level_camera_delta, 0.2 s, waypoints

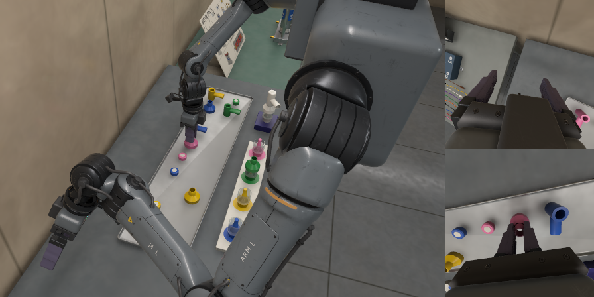R -26 958 1069, 0 100 0, 29 0 96, 19. L -287 788 491, -41 88 -25, 8 31 95, 94. Base. Camera 1010, 6 68 73, 100 -9 0

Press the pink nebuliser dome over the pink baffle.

R522471499500499500481 L500500501 B500500500
